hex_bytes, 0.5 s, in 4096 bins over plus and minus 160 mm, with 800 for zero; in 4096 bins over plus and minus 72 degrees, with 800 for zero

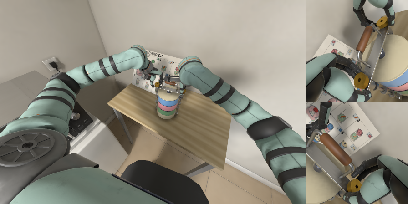R 148 364 394, 1 100 1, 37 -1 93, 31, tips 13 17 105, 20 61 106, 5 61 106. L 16 365 448, -1 100 0, -81 0 -59, 31, tips 13 -17 104, 20 -61 105, 6 -61 105. Base. Head 20 47. Camera 592, -1 76 66, 100 1 0

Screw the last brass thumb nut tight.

7DC7E57CB8008005E59D78008008008008008008008008008287FA7BD7FE8065E69BB800800800800800800800800800800800800800800
